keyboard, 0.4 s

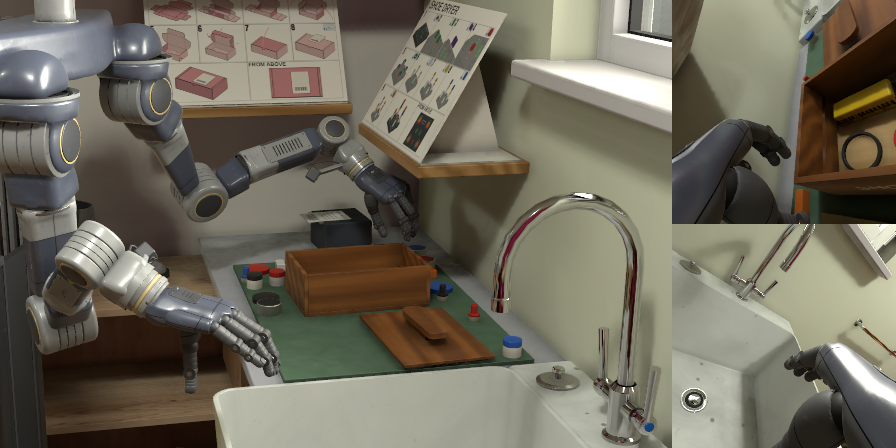R -132 566 1312, 34 94 -6, 93 -34 -14, 96, tips 15 -12 123, 21 106 124, 4 106 125, -13 107 122, -28 104 102. L 126 605 2126, 32 94 8, -67 16 73, 58, tips 15 -11 124, 24 -83 125, 6 -84 125, -10 -40 66, -21 -39 60. Base. Camera 1557, 0 27 96, 100 -1 0

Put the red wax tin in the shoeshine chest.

L> d48 f37 w60 i6 q12 l3
